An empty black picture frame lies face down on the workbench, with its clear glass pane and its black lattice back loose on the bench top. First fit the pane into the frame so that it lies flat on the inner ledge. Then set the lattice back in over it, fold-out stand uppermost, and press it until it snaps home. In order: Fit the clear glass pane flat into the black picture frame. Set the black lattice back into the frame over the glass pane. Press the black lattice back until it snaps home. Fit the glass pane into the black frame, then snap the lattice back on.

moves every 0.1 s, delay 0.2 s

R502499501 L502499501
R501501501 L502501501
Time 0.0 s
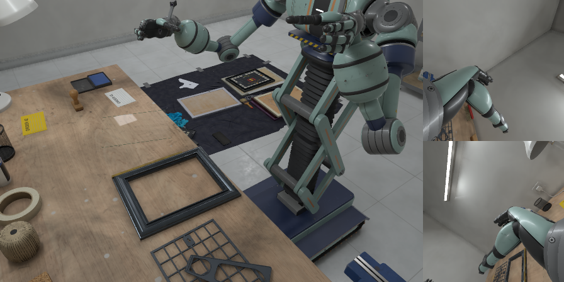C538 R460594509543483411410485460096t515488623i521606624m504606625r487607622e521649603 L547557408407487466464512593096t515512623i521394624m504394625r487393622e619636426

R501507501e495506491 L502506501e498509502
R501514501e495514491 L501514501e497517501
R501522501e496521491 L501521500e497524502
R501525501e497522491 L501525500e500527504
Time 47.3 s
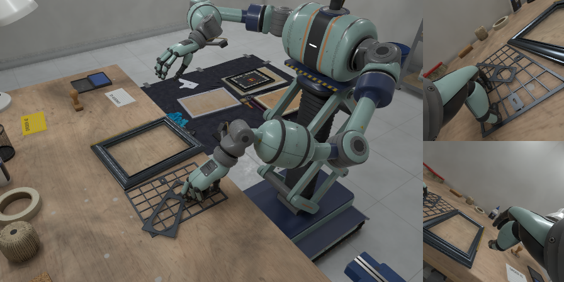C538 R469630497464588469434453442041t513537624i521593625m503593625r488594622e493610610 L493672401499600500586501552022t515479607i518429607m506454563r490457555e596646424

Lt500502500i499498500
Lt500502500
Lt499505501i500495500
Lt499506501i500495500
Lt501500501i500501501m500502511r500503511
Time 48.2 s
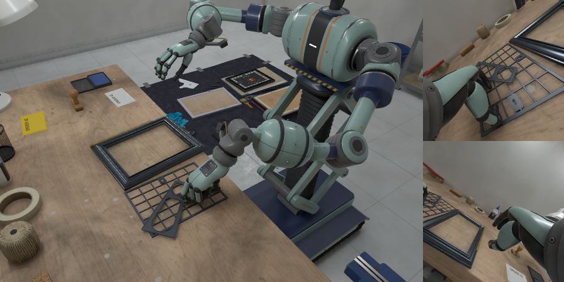C538 R469630497465588469434453442041t513537624i521593625m503593625r488594622e493610610 L493673401499600500584501554023t516480607i517427608m506457573r490460565e595646424

Lt500502500i500501500
Lt500498499i500504499m500500499r500500499
Lm500500497r500500497
Lt501496499i501504499
Lm500500497r500500498
L502500501i501505499r500500499
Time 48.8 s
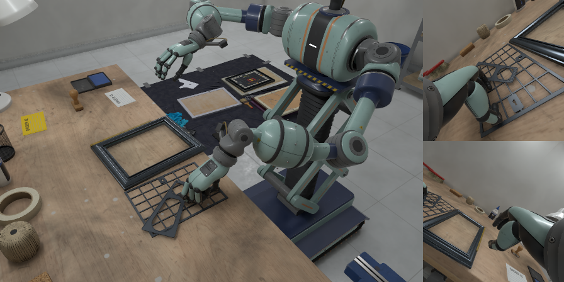C538 R469630497465588469434453442041t513537624i521593625m503593625r488594622e493610610 L493673401499600500584501554022t516479607i517429608m506456573r490459565e596646424

L502497501t500496499
L502493501
L501489501
L501486502t500495498i501506498m500500499r500499498
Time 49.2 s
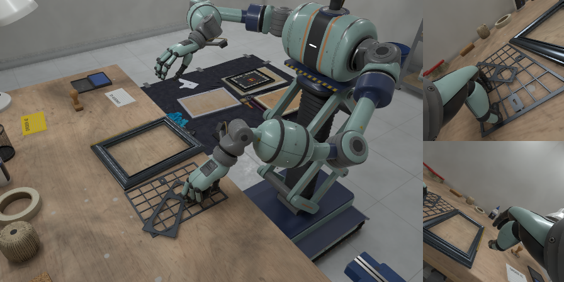C538 R469630497465588469434453442041t513537624i521593625m503593625r488594622e493610610 L493672401500600500584500554021t517479607i517429608m506456570r490459563e596646424

L502483502t500493498i501508497m500500498
L502480501
L501482501
L501487502t500491497i501510496m500500499r500500499
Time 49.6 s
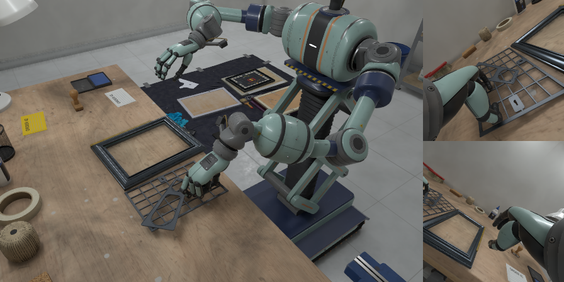C538 R469630497465588469434453442041t513537624i521593625m503593625r488594622e493610610 L493666401500600500584501554021t517479607i517429608m506456569r490459561e595643424

L501492501
L502496501
Lt500489497i502512496m500499498r500500498
hold
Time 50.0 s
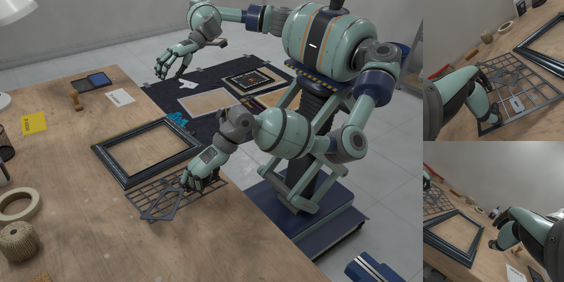C538 R469630497465588469434453442041t513537624i521593625m503593625r488594622e493610610 L493662401500600500584500554021t517479607i517429608m506456568r490459560e594641424

Lt500488496i502513495r500499498
L501499501
R501499502 L501497501t501487495i503514494m500500499
R499499506 L501490501
R496498512500501500500 L502482502t501485495i503515493m500500498r500500499
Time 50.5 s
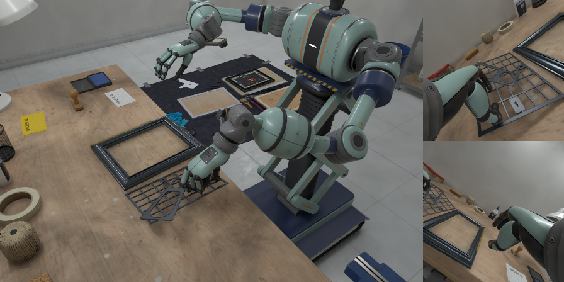C538 R469630497465588469434453442041t513537624i521593625m503593625r488594622e493610610 L493662401500600500584500554022t516479607i517429609m506455566r490458558e594641423

R492498521500503499500 L502476502
R489497529500504499500 L501473502500500500500
R485496536500505499500 L502473502
R483496540501505499500 L502474502
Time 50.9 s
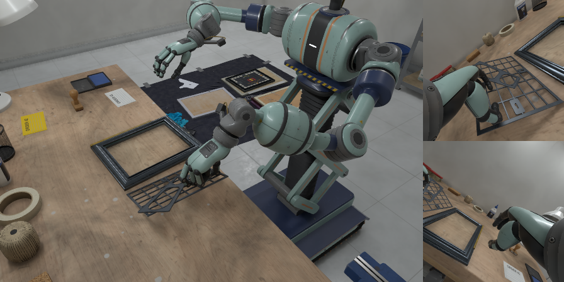C538 R467630502464589470432454443041t513537624i521593625m503593625r488594622e494610614 L493656401500600500584501554021t517479607i518429609m506455564r490458557e592638423

R482496541501506499500e511498525 L502475501i502516493m500499499r500499499
R483496541501506499500 L501474501
R484496538501505500500 L502474501
R486497533501504500500 L502476502
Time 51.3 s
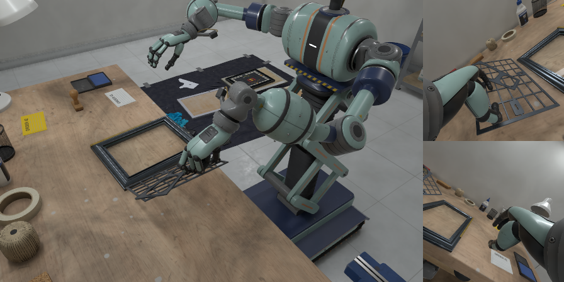C538 R460629518464589474427455448041t513537624i521593625m503593625r488594622e500610628 L493645401500600500584500554022t517479607i518429609m506455563r490457557e590632423

R490497524500503499500 L502480501
R494498516500502499500 L501487501
R498499508 L501493501
hold
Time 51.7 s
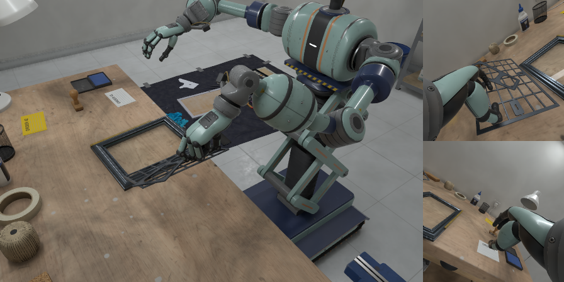C538 R453628532463590477424456452041t513537624i521593625m503593625r488594622e506610638 L493635401500600500584500554022t517479607i518429609m506454563r490457556e588626424

hold
hold
L499500508
L495501515
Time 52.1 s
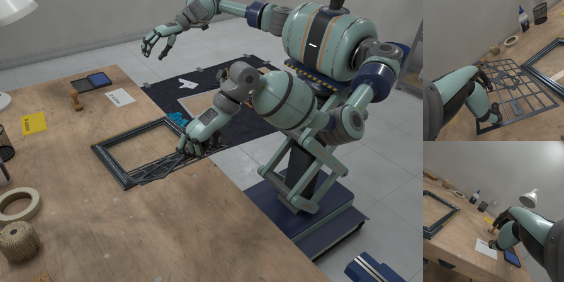C538 R453628534463590477423457453041t513537624i521593625m503593625r488594622e507611639 L493634401500600500584500554022t517479607i518429609m506454563r490457556e587625424

L490501523501499500500
L487502529
L485502534500499499500
L484503537500498499500
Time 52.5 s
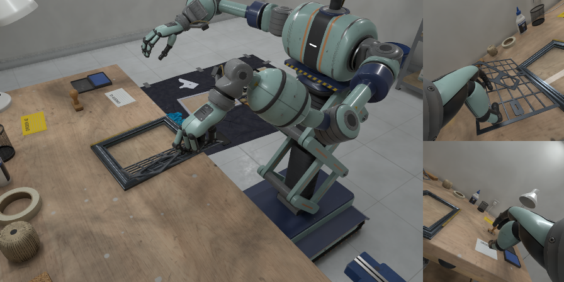C538 R453628534463590477423457453041t513537624i521593625m503593625r488594622e507611639 L490634408500600501583500555022t517479607i518429609m506454563r490457556e585625426

L483504538e476496521
L482505539501498500500e477495522
L483506538501498499500
L483506538
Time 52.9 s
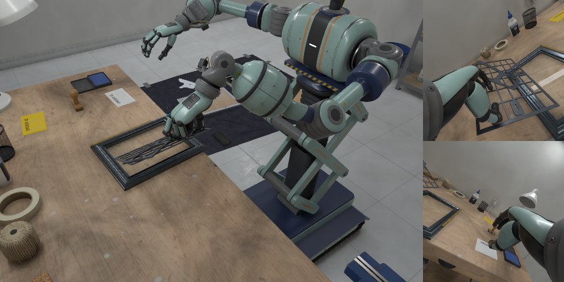C538 R453628534463590477423457453041t513537624i521593625m503593625r488594622e507611639 L482637423501600501582499557022t517479607i518429609m506454563r490457556e578626432

L483508538500498500500
L483508537500498500500
L485509535501498500500
R501499501 L487508530
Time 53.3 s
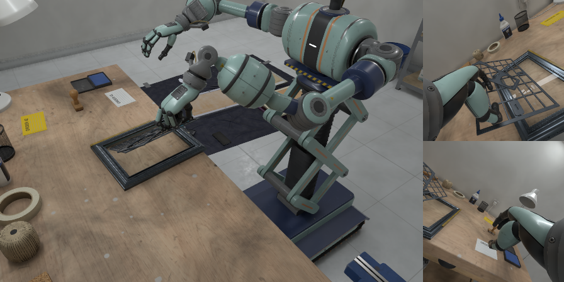C538 R453628534463590477423456453041t513537624i521593625m503593625r488594622e507611639 L474640439502600501580498559022t517479607i518429609m506454563r490457556e570625441

L490507525500499500500
L493504520e487489517
L495502515500499500500e492486511
L498501509
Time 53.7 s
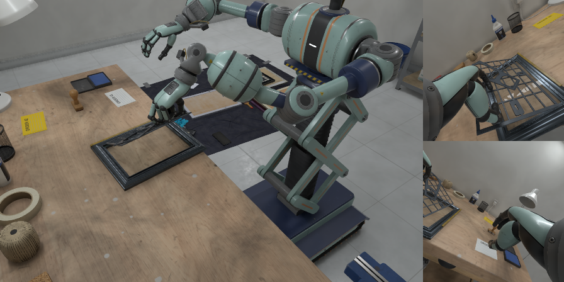C538 R453628534463590477423457453041t513537624i521593625m503593625r488594622e507611639 L468644451502600502579497561022t517479607i518429609m506454563r490457556e564625450

L501501505
hold
hold
hold
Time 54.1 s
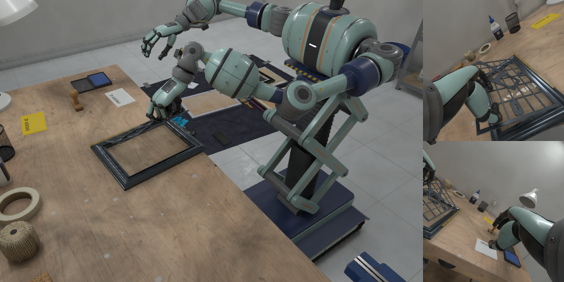C538 R453628534463590477423457453041t513537624i521593625m503593625r488594622e507611639 L467644455502600502579497562022t517479607i518429609m506454563r490457556e563623451

L501504500
L500508500499500500500e496497506
L500511501e498497504
L501510500e497498504
L504511498e499503502
